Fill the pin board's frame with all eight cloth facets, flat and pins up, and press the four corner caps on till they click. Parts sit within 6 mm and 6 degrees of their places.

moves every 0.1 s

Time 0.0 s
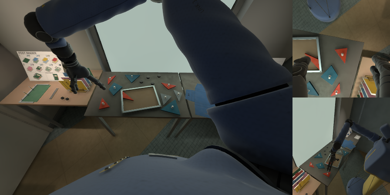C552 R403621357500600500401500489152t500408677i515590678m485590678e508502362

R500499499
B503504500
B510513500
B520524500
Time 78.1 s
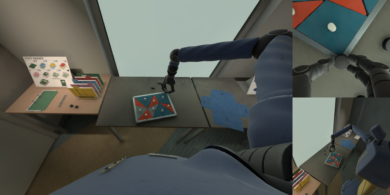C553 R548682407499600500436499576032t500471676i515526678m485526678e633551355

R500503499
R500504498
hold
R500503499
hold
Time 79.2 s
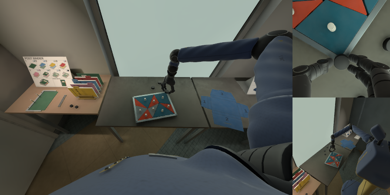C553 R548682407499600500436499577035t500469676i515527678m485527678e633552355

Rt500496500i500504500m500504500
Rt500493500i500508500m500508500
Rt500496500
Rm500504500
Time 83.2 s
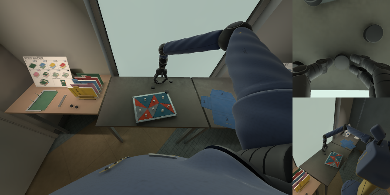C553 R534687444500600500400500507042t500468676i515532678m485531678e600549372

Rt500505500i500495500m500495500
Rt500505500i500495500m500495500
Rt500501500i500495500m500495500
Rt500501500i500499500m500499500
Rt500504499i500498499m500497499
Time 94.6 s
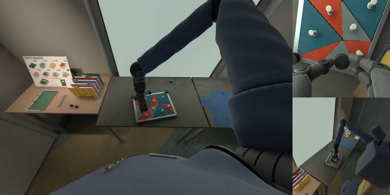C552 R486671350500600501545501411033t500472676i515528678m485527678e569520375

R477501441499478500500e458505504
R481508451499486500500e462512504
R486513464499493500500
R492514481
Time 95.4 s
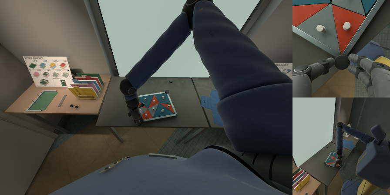C552 R478679328500600500564500423033t500472676i515528678m485527678e549528378

hold
Rt500508498i500493498m500493498
R499501500t500510497i500491497m500492497
R500502500499500500500t500511497
R500503499m500492498
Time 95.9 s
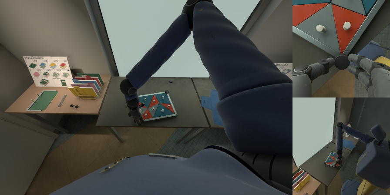C552 R478679328500600500564500423033t500472676i515527678m485526677e550529378

R500503499
R499504498
R499504498
R499505499
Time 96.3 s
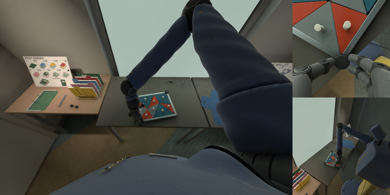C552 R478681328500600499564500423032t500472676i515527678m485527677e550530378

R499504499
R499503499
R499503499
R499503499
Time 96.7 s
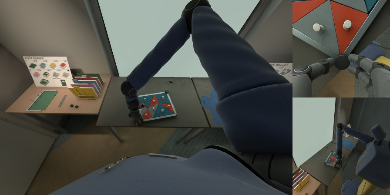C552 R478683328500600499564500423032t500472676i515527677m485527677e549532379

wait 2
R499500499t500505499i500495499m500496499
R499499499t500499500i500499500m500499500
R499499499t500498500i500501500m500501500
Rt500497500i500503500m500503500
R499499499t500497500i500504500m500504500
Rt500494500i500506500m500507500
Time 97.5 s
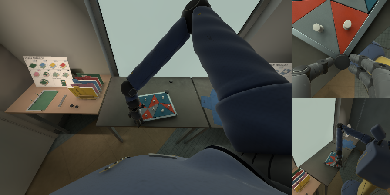C552 R478683328500600499564500423040t500468676i515531678m485530678e550532378

hold
Rt500496500
R500498499
R500490499
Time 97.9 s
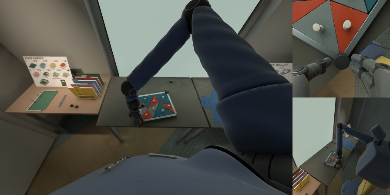C552 R478682328500600499564500423049t500464676i515535678m485535678e550532378

R500482500e504483497
R503475504
R508473511
R518479526500499500500
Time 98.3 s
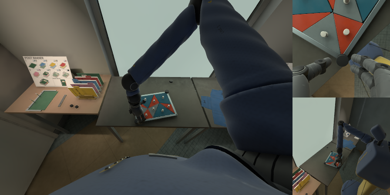C552 R480673331500600500564500423049t500463676i515535678m485535678e554523377

R528488539
R535495548500499500500e557490493
R538498552500499500500e556491491
R538499552e553495490
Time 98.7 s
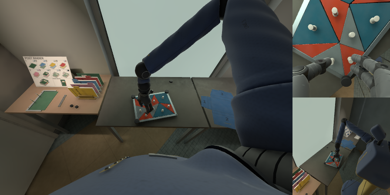C552 R494670350499600499566500425049t500463676i515535678m485535678e576517374

R538499552500499500500e548495488
R538498553501498499500e543496488
R538498553501498499500e541503489
R537499553501498500500e551523489
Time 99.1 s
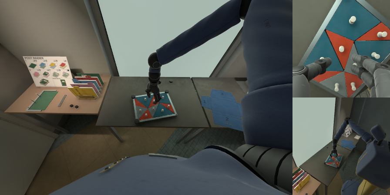C552 R512670376499600499568500426049t500463676i515535678m485535678e596516369

R538500552e551534489
R540500553501499500500e545531488
R539499553501498499500e534525490
R537499552
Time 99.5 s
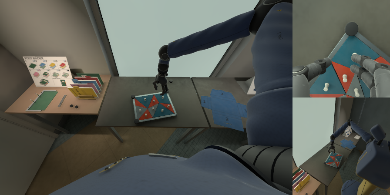C553 R529671399499600499570500428049t500463676i515535678m485535678e614528364

R537499552501499499500
R537498553501498500500
R538498553
R538498553502499499500e504514500
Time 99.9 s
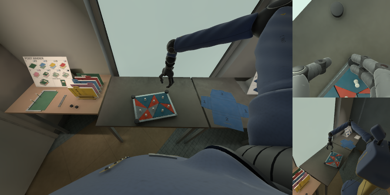C553 R543670419499600498571500430049t500463676i515535678m485535678e619530362

R538499553502499499500e501517502
R537501551501499499500
R535502549501499499500
R527510539
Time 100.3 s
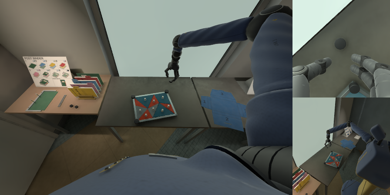C553 R559671441499600498572499431049t500463676i515535678m485535678e618534363

R519517527e492528507
R510518514e495528505
R504514505e497519503
R499506501e498510502
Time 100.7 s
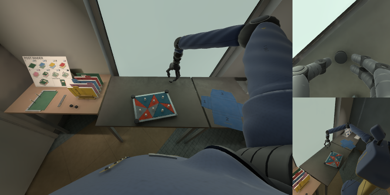C553 R565679449500600499572500431049t500463676i515535678m485535678e616542364

hold
hold
hold
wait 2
R498498498
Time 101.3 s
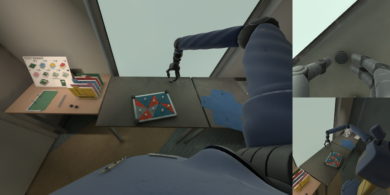C553 R565679449500600500572500431049t500463676i515535678m485535678e616543365

hold
R498498499
hold
hold
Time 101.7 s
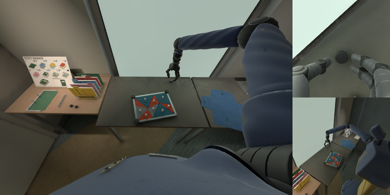C553 R565679449500600500572500431049t500463676i515535678m485535678e616543365

hold
R499502499
R499507499
R499513499500499500500
R499516499
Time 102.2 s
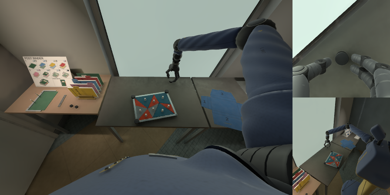C553 R565682450500600499573500431049t500463676i515535678m485535678e615545365

R500514499
R500508499t500504500i500497500m500497500
Ri500496500m500496500
Rt500504500
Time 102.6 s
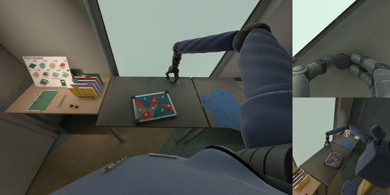C553 R565687449500600499573500431045t500466676i515533678m485533678e614548366

R499499498t500504500i500496500m500496500
Rt500504500i500496500m500496500
Rt500504500i500496500m500496500
Rt500504500i500496500m500496500
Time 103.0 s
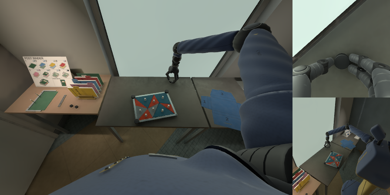C553 R565687449500600500573500431037t500470676i515529678m485529678e614548366

Rt500499500i500501500m500496500
Rt500499500m500496500
Rt500503499i500498500m500499500
Rt500507498i500495499m500498499
Rt500510498i500493499m500496499
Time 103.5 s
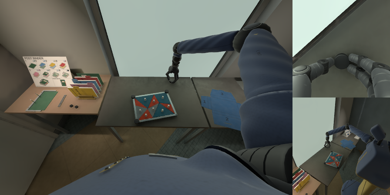C553 R565687449500600500573500431034t500471676i515528678m485527678e614548366

R499497499t500506499i500497499m500498499
R499490499i500496499m500497499
R499480499
R499471496m500496499
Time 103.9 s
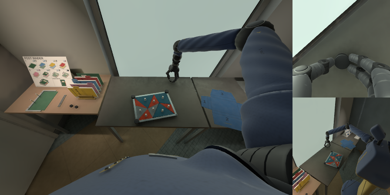C553 R565682449500600500573500431034t500472676i515528678m485527678e615546365

R499467489500499500500
R498471471500493500500
R496477455500486500500t500506498i500495499e526481484
R496487441500480500500m500495499e531484480
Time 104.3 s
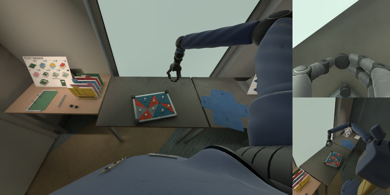C553 R564671436500600501581501442034t500472676i515528678m485527678e624538360

R496495434499475500500t500507498i500494499e531488479
R495499431499471500500e528491480
R495499432499469500500m500494498e527495480
R494499431499467500500e531509478
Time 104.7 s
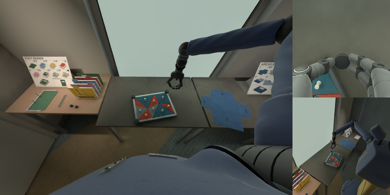C553 R562671407500600501598500481033t500472676i515528678m485527678e637532351

R495500431499466500500
R495500431499466501500
R495499431498467500500e525513480
R495499431499469500500e522515481
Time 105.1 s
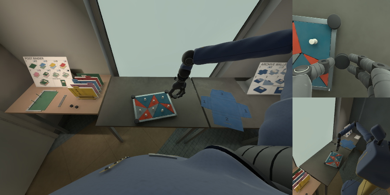C552 R561671382500600501597500524033t500472676i515528678m485527677e649536342

R495500432499471500500e519510483
R495500433499474500500
R495501436499478500500
R496507446499485500500
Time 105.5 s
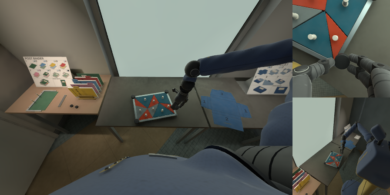C552 R559672352499600501579500561033t500472676i515528678m485527677e655540336

R497513460499492500500e502511498
R498515478
R499513492
R499507498
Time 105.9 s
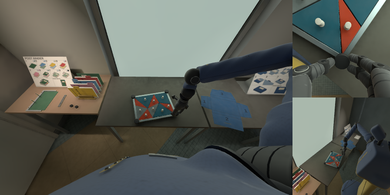C552 R559678344499600501577500564033t500472676i515528678m485527677e655544336

hold
R499498499
hold
Rt500508498i500492498m500494499
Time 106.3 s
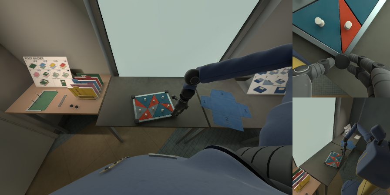C552 R559678344499600500577500564033t500472676i515528678m485527677e655544336

R500501499t500511497i500491497m500493498
R501502499500500499500m500492498
R501503499i500491497
R500503499
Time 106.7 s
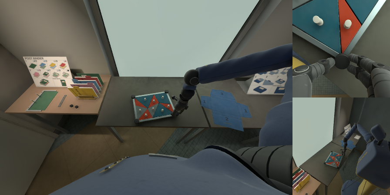C552 R559679344500600500577500564033t500472676i515527678m485526677e655545337

R499503499
R499504499
R499505499
R499506499
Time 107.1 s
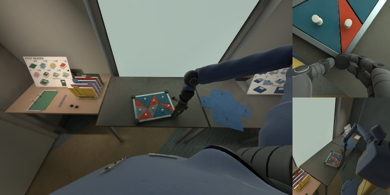C552 R559681344500600500577500564032t500472676i515527677m485526677e655546337

R499499499
hold
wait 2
R499498499
hold
